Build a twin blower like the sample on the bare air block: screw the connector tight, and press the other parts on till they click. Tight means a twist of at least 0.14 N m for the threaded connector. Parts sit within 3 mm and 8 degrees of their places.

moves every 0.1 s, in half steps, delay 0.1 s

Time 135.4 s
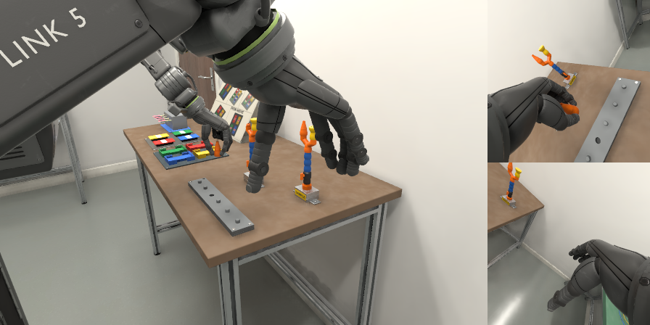C521 R512532325499600500589501545080t513490603i518589604m503589605r489590602l476588586e437520275 L481568452500600500400500495012t513474604i521450605m505449605r492466548l482467544e413499506

L554428603
L556436607
L556438607r499499499l500499499
L556446607
L557458605
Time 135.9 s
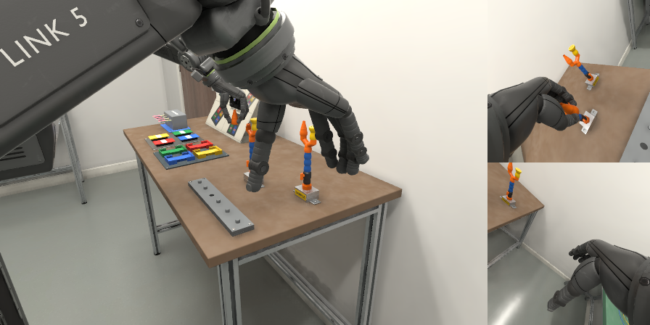C521 R512532325499600500589501545080t513490603i518589604m503589605r489590602l476588586e438521275 L493553474500600499400500496012t513474604i521450605m505449605r492465547l482466543e405492509

L546484590
L530516561e515514496
L514528532
L503522512
L498510503
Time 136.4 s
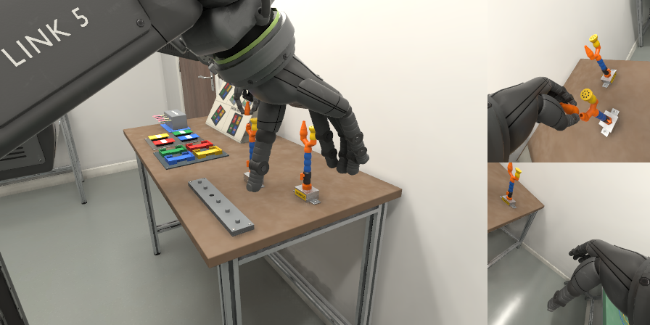C521 R512532325499600500589501545080t513490603i518589604m503589605r489590602l476588586e438521275 L501552488500600499400500496012t513474604i521450605m505449605r491465547l482465543e407494509

hold
hold
hold
L499508502500500497500
L498516503499500494500
L498524503499500494500t500484495r500499500
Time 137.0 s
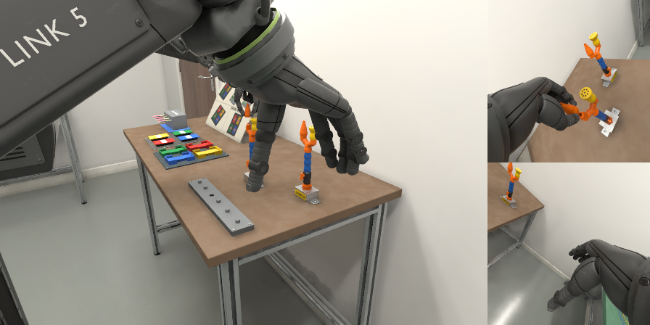C521 R512532325499600500589501545080t513490603i518589604m503589605r489590602l476588586e438521275 L501554488501600500400501496012t513474604i521450605m505449605r491465547l482465543e407495509

L497524505497500493500
L496522502
L496518502
L497516500
L497516500
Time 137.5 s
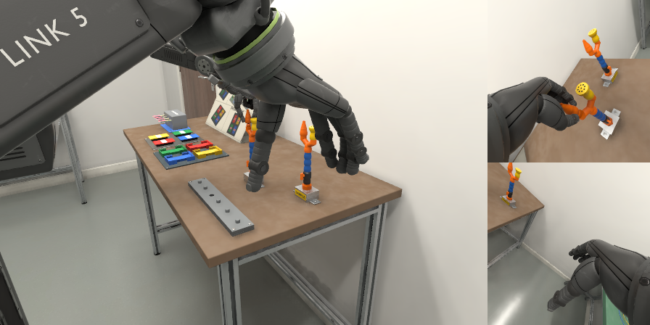C521 R512532325499600500589501545080t513490603i518589604m503589605r489590602l476588586e438521275 L501558489504600499400504495013t512475604i521450605m505449605r491464547l482465543e406497510

L497514500
L497514500
L497514500
L497514500
hold
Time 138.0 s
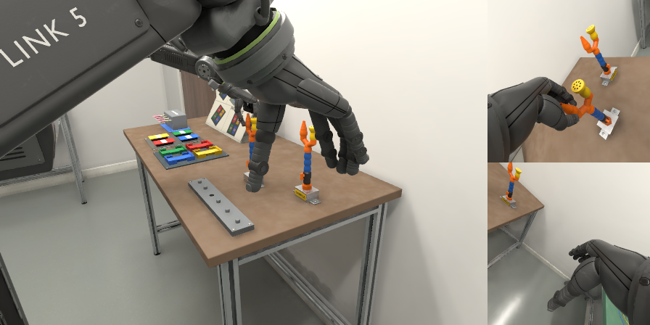C521 R512532325499600500589500545080t513490603i518589604m503589605r489590602l476588586e438521275 L501561489504600499400504496012t512475604i521450605m505449605r491464547l482465543e407499510

hold
L498506503
L498500503
L498496503
L496492502
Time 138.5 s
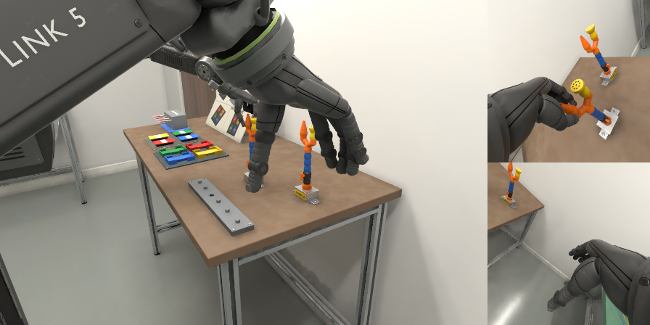C521 R512532325499600500589501545080t513490603i518589604m503589605r489590602l476588586e438521275 L501561489504600499400504496012t512475604i521450605m505449605r491464547l482465543e407499510

L496492502
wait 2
Lt501491498i499504499m500505498
L497496500t499500500i500501500m500501500
Lt500501500i500499500m500499500
L497492500t500501500i500499500m500498500
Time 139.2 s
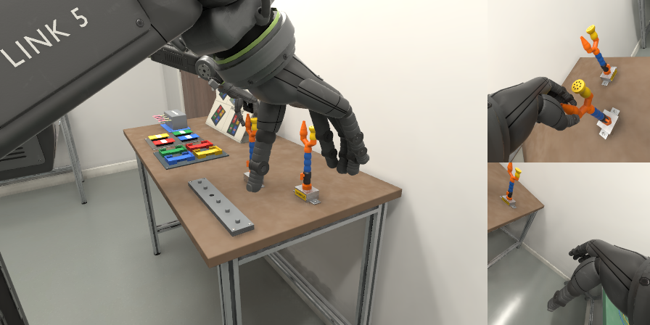C521 R512532325499600500589501545080t513490603i518589604m503589605r489590602l476588586e438521275 L501561489504600499400504496015t513477605i521449606m505448606r491464547l482465543e406499510

L497476500t500501499i500498499m500498499
L497456500t500502499i500497499m500497499
L497440500t500508500i499490500m500491500r500502502l500500502e495470497
L493432500t500509500i499488500m500489500r500502503l500501503
L476432500m500492500r500502506l500501505
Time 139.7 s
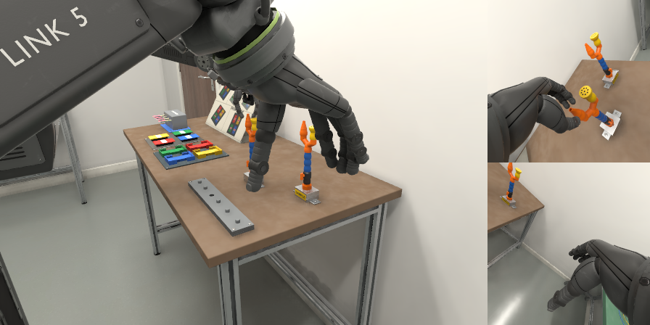C521 R512532325499600500589501545080t513490603i518589604m503589605r489590602l476588586e438521275 L501553489504600499400504495027t513481604i521442605m505441605r491465548l482465544e405496510

L450438498t500503500
L418456498
L394472497r500500502l500500501
L385484496r500500502l500500501e401496528
L387490496
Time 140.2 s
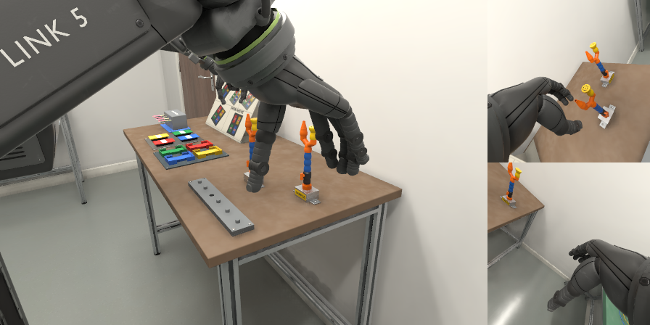C521 R512532325499600500589501545080t513490603i518589604m503589605r489590602l476588586e437521275 L487543488505600499400505495038t512486604i520435605m505435605r492466554l482466548e394491514

L406494497
L429496496l501500501
L458498497
hold
Ll500501501
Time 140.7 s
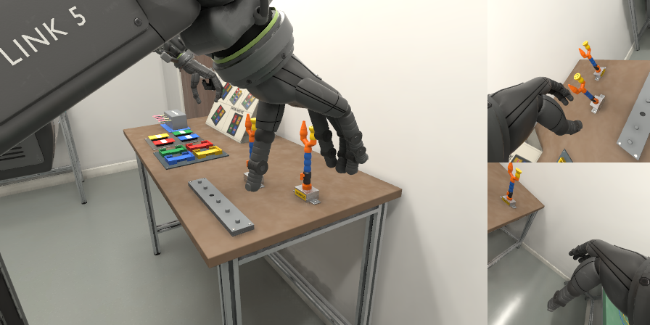C521 R512532325499600500589501545080t513490603i518589604m503589605r489590602l476588586e438521275 L471542487505600499400505495038t512486604i520435605m505435605r492466555l482466550e377493517

hold
hold
hold
hold
hold
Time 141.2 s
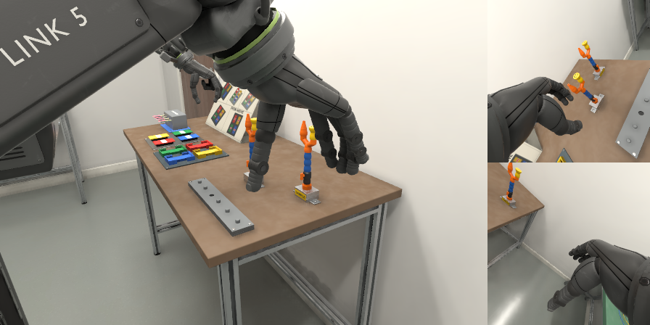C521 R512532325499600500589501545080t513490603i518589604m503589605r489590602l476588586e438521275 L471542487504600499400504495038t512486604i520435605m505435605r492466555l482467550e377493517

hold
hold
hold
hold
hold
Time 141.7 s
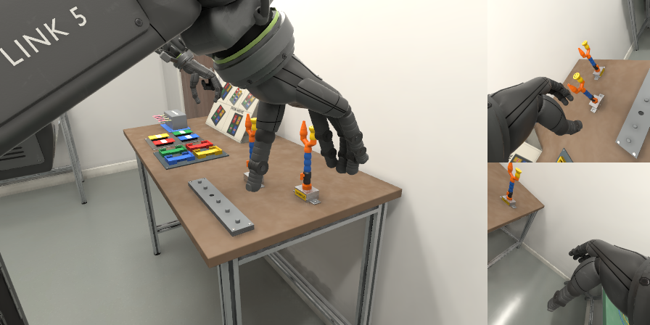C521 R512532325499600500589501545080t513490603i518589604m503589605r489590602l476588586e438521275 L471542487504600499400504495038t512486604i520435605m505435605r492466555l482467550e377493517

done
